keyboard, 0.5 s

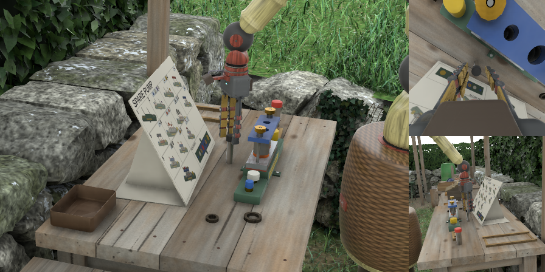R 110 711 1777, 0 100 1, 36 1 -93, 46. Base. Camera 804, 2 38 93, 100 -5 0

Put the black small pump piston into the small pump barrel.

> x45
